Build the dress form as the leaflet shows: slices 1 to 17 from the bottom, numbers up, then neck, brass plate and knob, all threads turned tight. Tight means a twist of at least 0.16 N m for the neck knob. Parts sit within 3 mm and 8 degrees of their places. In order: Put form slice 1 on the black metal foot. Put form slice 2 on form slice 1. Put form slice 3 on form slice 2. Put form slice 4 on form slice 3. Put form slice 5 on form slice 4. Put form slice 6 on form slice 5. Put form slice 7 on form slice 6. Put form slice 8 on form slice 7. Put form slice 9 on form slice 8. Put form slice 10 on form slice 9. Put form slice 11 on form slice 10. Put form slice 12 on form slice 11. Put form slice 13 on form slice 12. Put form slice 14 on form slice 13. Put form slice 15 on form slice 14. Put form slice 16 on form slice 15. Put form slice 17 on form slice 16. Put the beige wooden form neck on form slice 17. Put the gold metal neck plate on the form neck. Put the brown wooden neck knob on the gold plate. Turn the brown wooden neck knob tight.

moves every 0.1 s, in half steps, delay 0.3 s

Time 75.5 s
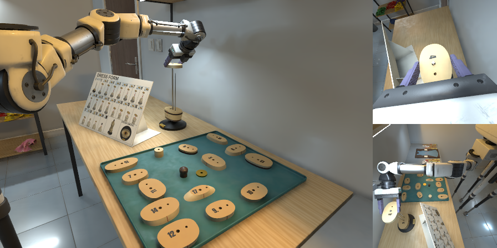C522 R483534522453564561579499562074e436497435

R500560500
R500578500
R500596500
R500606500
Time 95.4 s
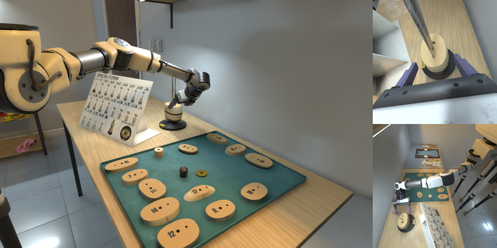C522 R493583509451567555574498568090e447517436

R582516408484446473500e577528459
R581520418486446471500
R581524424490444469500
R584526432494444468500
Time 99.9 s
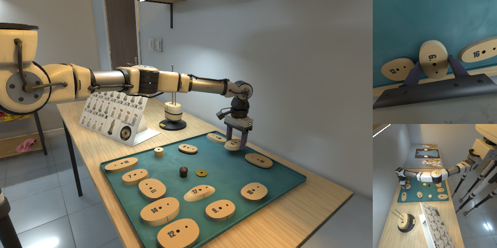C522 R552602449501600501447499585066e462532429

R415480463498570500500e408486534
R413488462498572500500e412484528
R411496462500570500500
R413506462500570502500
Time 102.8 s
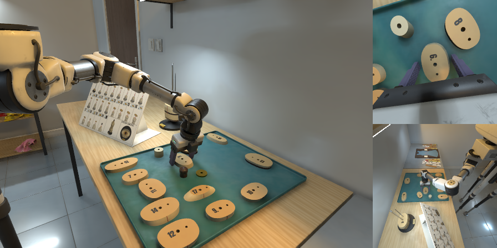C522 R498611428472588538580499560079e437526439

R500494500521500517500e552494474
R500500498506502506500
R500500500
R500502500500500500500
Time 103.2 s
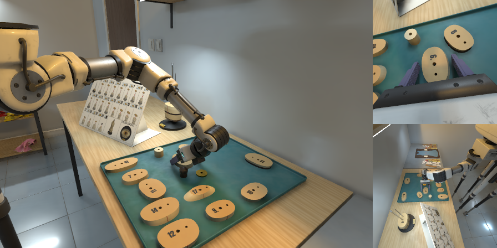C522 R499610428455565562580499559079e460523431

R500500500
R500502498
R500504498500502500483
hold
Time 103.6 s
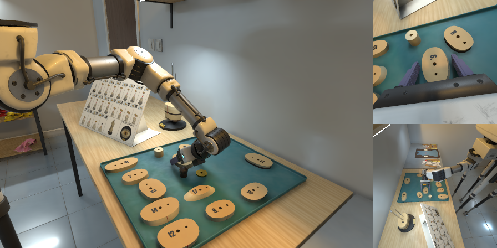C522 R499610428455564562581499559079e460523430

hold
hold
hold
hold
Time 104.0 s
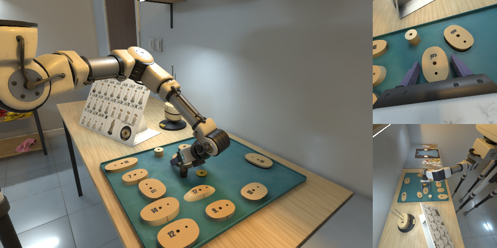C522 R499611427456564563581499558067e460523430

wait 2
R500488502
R500472504
R499446514e496436498
R496424526e486412499
R493404547498500498500e460412507
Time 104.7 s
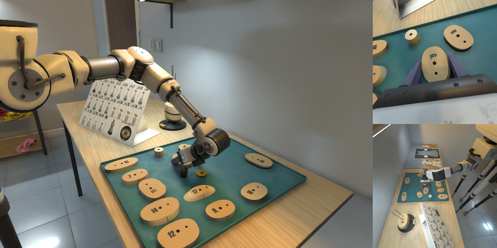C522 R499609428456564563581499558066e460521431

R490396565498502498500e443418510
R489394579e436420506
R489398583498502500500e430442509
R488400589e432452506
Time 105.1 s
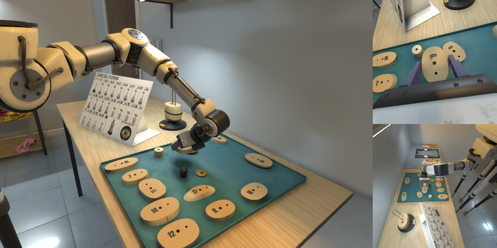C522 R498591435457565562582499558066e452503432

R486404591e442448498
R488404593e453448491
R490404593502498500500e457462493
R488406595e466476496
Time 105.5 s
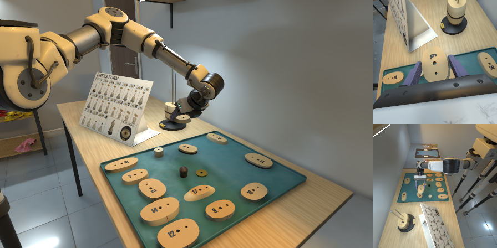C522 R495569454457566562582499557066e438490432

R488408597502498500500e474482496
R490408597502498500500e482498503
R490410599502496502500
R489416601
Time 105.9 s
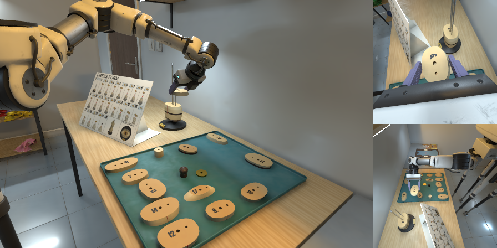C522 R492548474457566562581499558066e430484431

R489424603504498502500
R488440599
R488462593504498500500
R484490587e526520502
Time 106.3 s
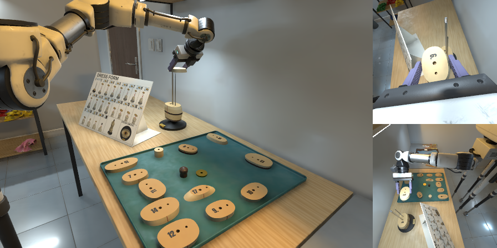C522 R489529495454565561580500560066e431484431

R477510578502500502500
R478516556
R482516533
hold
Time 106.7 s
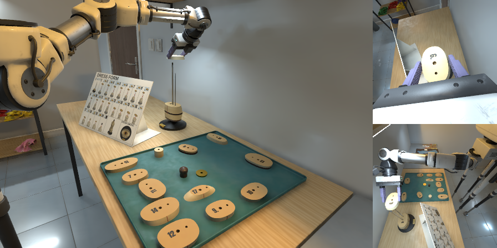C522 R485523515453564561579499562066e437488432

R498504502
hold
hold
hold
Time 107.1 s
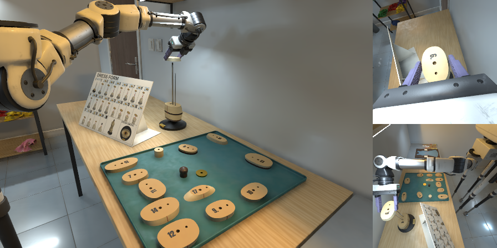C522 R482525521453564561579499561066e436491433

R502506500
R502512500
R500518500
R500520500
R500518500
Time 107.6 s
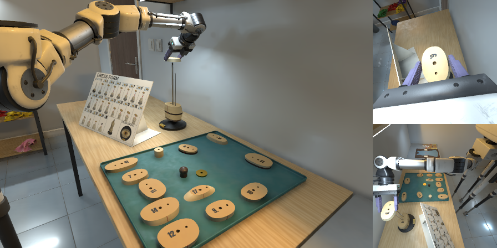C522 R482526521453564561579499561066e436491433

R500516500
R500512500
R500510500
hold
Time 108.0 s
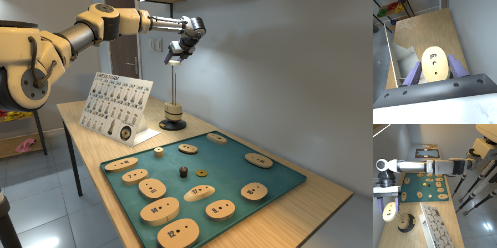C522 R482530521453563561579499561066e436493434

hold
hold
R500512498
R500526498
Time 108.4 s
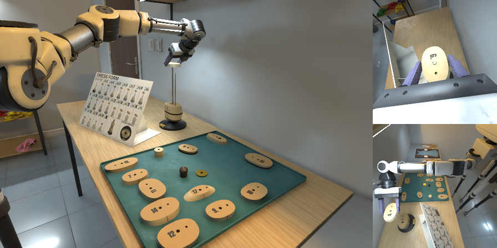C522 R482532521453563561579499561066e435493434

R500540500e498510504
R500550500
R500558500
R500568500
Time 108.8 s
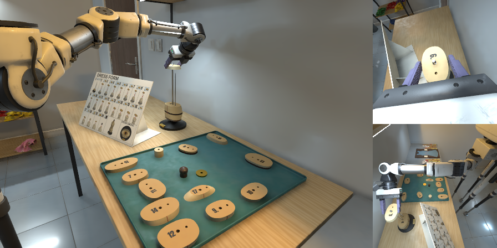C522 R482537521453563561579499561066e435495435

R500588500
R500606500e501548510
R500612500e507552510
R500608498e511552507
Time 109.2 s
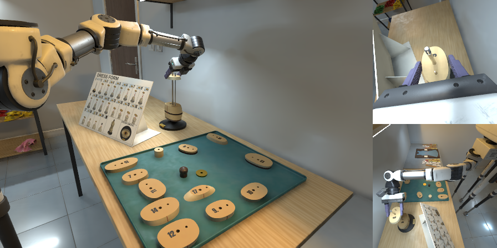C522 R482552521453563561579499561066e435502437

R500588498
R500564500
R500542500
R500526500
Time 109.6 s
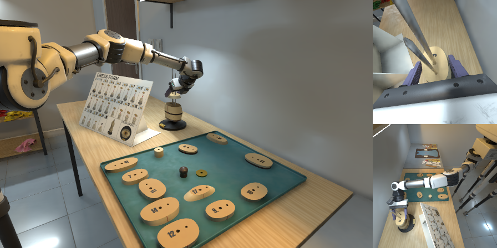C522 R483575521453563562579499561066e437513439

R500512500
hold
hold
R500502500498500500517
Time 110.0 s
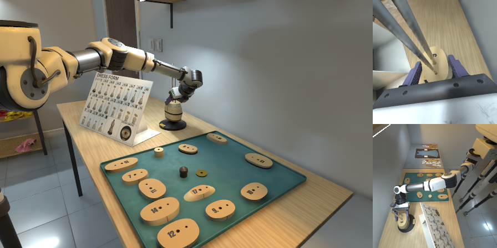C522 R483581522453563562579499561066e437517439

hold
hold
hold
hold
hold
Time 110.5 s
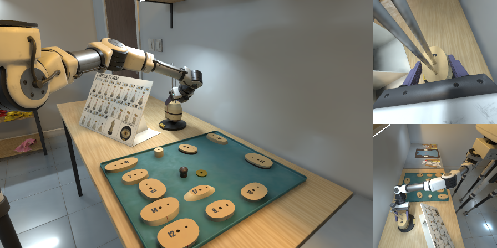C522 R483581522453564561579499561068e437517439

R504498494
R509496485
R522492470
R535486452500498498500
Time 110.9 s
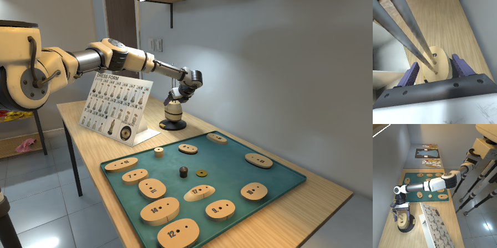C522 R483581521453564561579500561083e437517439

R543486429500494498484e518480493
R544486413498488498500e527480490
R532492406496480498500
R510502403496472496500
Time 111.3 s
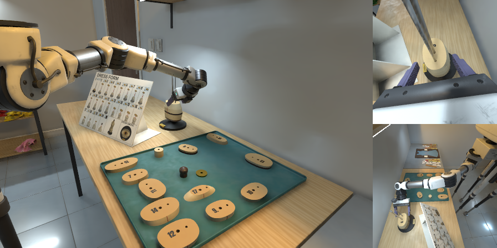C522 R489579511453564560578499563083e439514438

R489512398496464494500
R473520388494456494500e500492500
R464526376494448494500e504466494
R460528372495444492500e502460494
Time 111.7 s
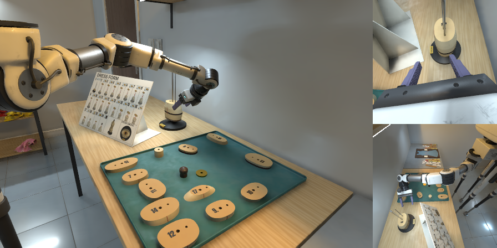C522 R493579490444567549565498576067e442514437

R455530371496442494500e490476499
R453532371496440496500e488484501
R458532373498440500500e486496503
R460532372498438504500e478512507
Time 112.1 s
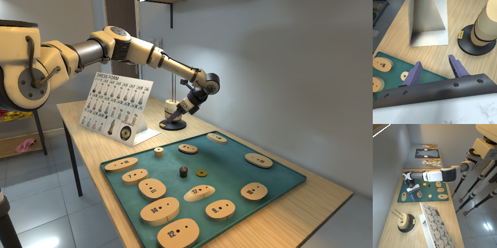C522 R485585463434572523531498595067e441507436

R461534372498436506500
R466532376498436506500
R470530386497442508500
R475528401495448508500e469528510
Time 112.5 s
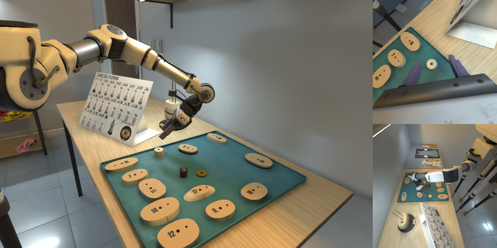C522 R476592436430571492487498599067e437509438

R480524417494456506500e470522508
R484518435496464506500e474516506
R489514453496474504500e482512503
R494508470498484502500e484512503
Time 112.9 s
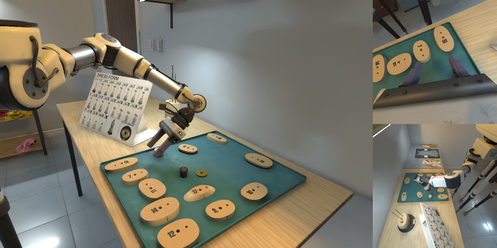C522 R471598414435567465451499587067e430514440

R497504484498490500500e488508503
hold
hold
hold
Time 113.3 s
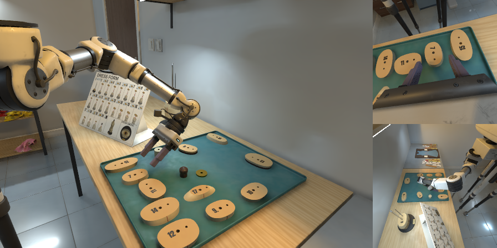C522 R469600407439565455440499580067e427516441

hold
R498508498
R496518498
R494530496
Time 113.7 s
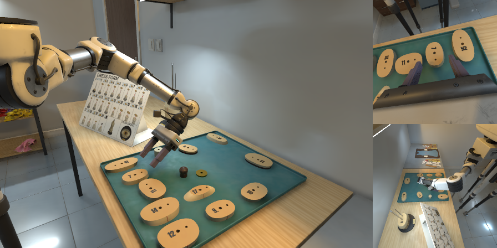C522 R469601407439565454439500579067e427516441

R489540493
R479536485
R473526480
R466514476e484496501
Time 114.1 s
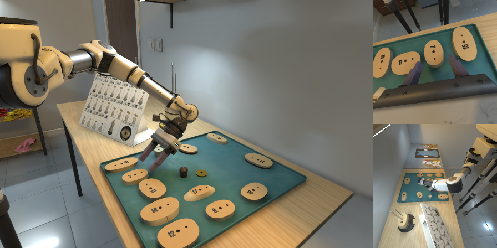C522 R467607406439565454439500580067e427520441

R466506476
R475502482
R485506489
hold
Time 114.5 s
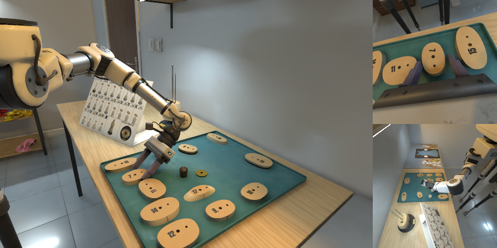C522 R461611401439565454439500580067e423521441

R498502498
R500500500500500500488
hold
R500500500
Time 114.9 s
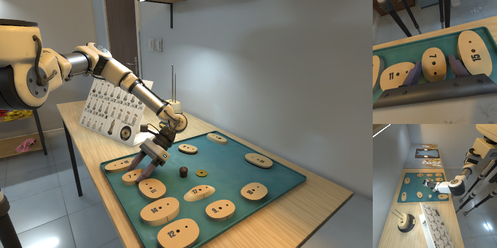C522 R459611399439565454439499580067e422521441

hold
hold
hold
hold
hold
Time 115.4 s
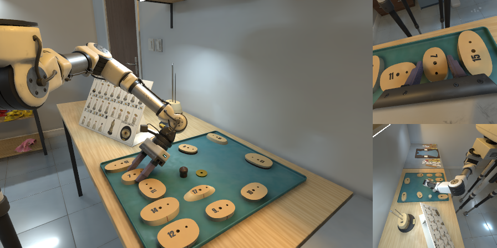C522 R459611399439565454439499580060e422521441

R500488500
R500474502500502500500
R503454512502508498500
R510440525504514496500
R517430545505522492500e504442494
R522424563507532487500e507432489
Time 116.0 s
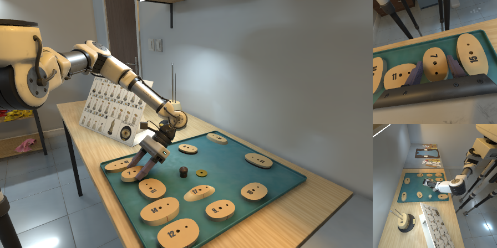C522 R459606400439566456441500581060e421517441

R529422580507540484500e507430486
R536422592507546482500
R537422600505550484500
R535422602505548488500
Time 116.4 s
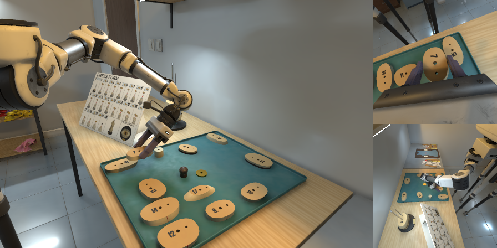C522 R464590413437573473461500592060e422504439

R533422602503546492500e507454486
R533420602502546494500e509454483
R533418602500544498500e511464485
R533420602500542500500e515472487
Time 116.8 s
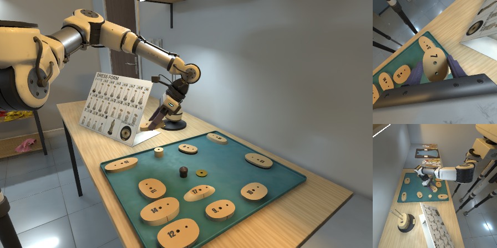C522 R471572435440580498495499600060e422493436

R531420604502542502500e517472487
R529420604502542504500e519474487
R529420604502542504500e521476487
R529422606504540506500e523480486
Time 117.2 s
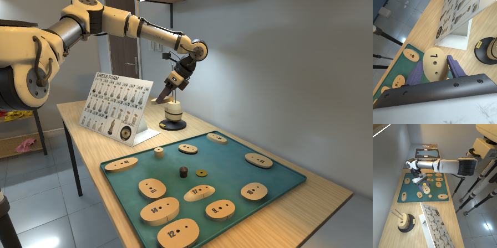C522 R478554457443580517527499596060e425486433

R527424608506540506500e525484488
R527428610507540508500e527488488
R521434613509536507500e528494492
R515444613511532509500e528502494
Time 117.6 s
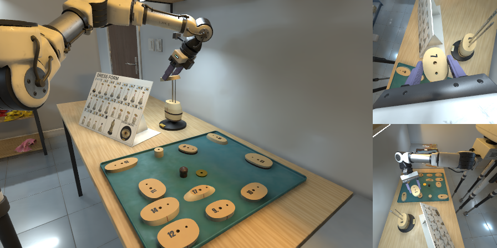C522 R484536479447577535554499584060e430482430

R505462612513528511500e526510500
R495480607515522513500e519526509
R484496595513516511500e507536516
R479510580509512507500
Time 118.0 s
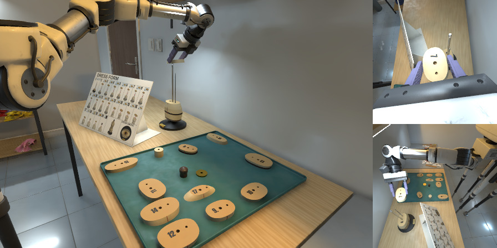C522 R487524503452571552573499569060e436482429

R479516553506506504500
R482516531
R491510515
hold
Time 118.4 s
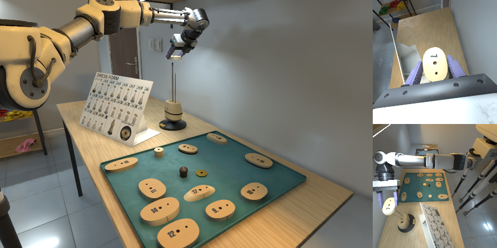C522 R483524519452564560578500562060e437489432

hold
hold
R500508500
R500514500
R500520500
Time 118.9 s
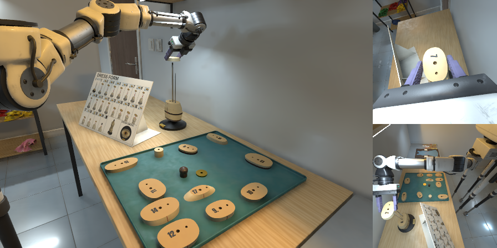C522 R482525521452564561578499562060e437490432

R500520498
R500520500
R500516500
R500512500
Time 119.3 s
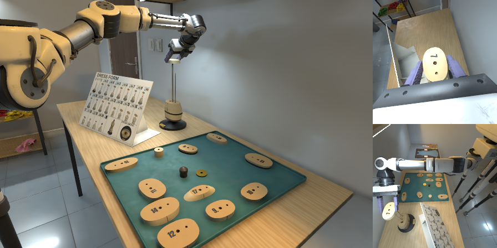C522 R482529521452564561578499562060e436491433

R500508500
hold
R500502500
hold
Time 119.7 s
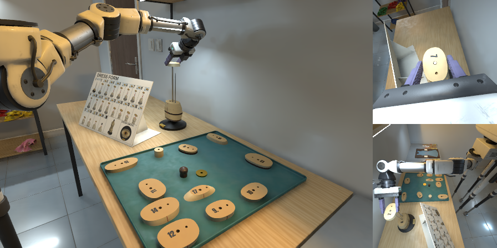C522 R482531521452564561578499562060e436492434

hold
R500510500
R500524500
R500538500
R500548500
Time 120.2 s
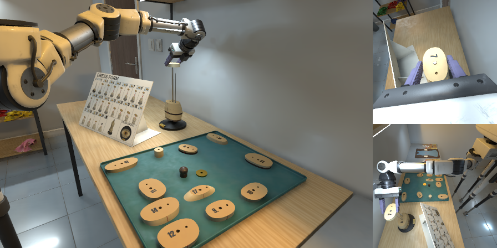C522 R482532521452564561578499562060e436493434

R500556500e498520506
R500562500e496520504
R500580498e497532508
R500598500e501544510
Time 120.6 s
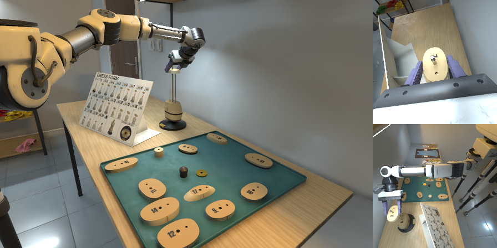C522 R482542521452564561578499562060e435497435

R500606500e505554512
R500600500e507550508
R500582500
R500560498
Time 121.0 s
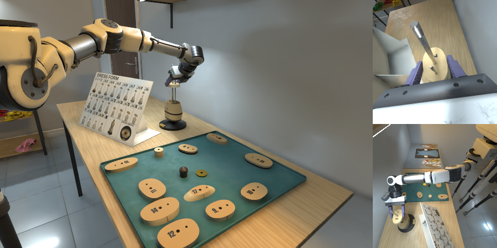C522 R482562521452564561578499562060e436506437

R500538500
R500524500
R500512500
hold
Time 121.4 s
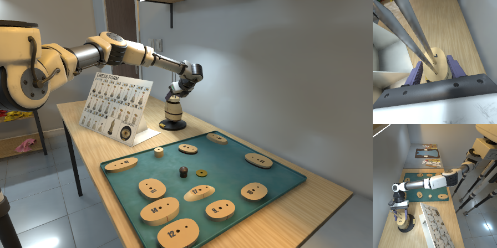C522 R482576521452564561578499562060e437513438

hold
R500502500500500500516
hold
hold
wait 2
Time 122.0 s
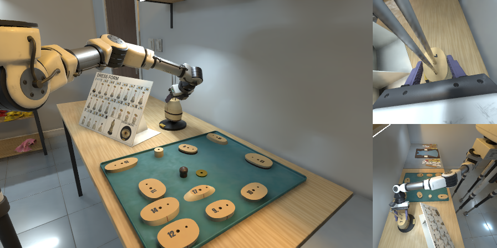C522 R482577521452563561578499562060e438514438

hold
R504498496
R511496487
R522492470
R537490451
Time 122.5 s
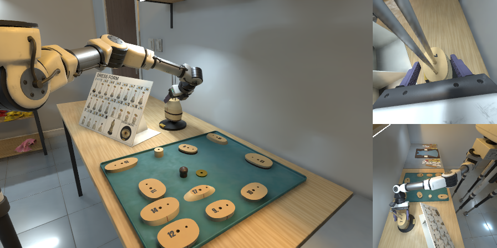C522 R482578521452563561578499562076e438514438

R550492431500498500493e524486492
R556496412500494500500e535488490
R557506398500490500500e541496487
R555520390500486500500e547508485
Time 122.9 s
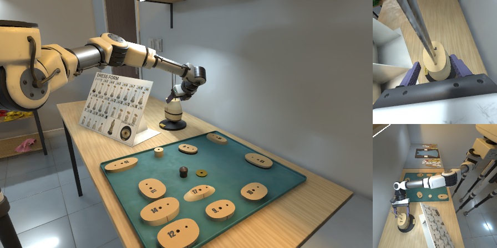C522 R488576513452564561578499562076e440512438

R549532387500482500500e551522485
R543538387498480500500e549526483
R535542387498480500500e547530483
R531548388500480500500e553520476
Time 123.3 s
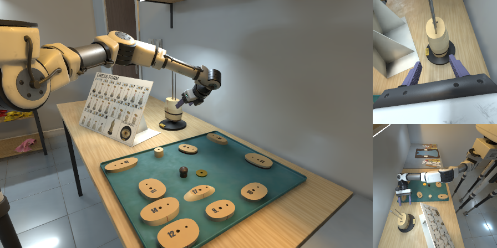C522 R500579491448564557573498569069e450513435

R529552388500480500500e554516472
R527552392500482500500e560514468
R524546402498482500500e548520471
R521538418498484500500e538526475
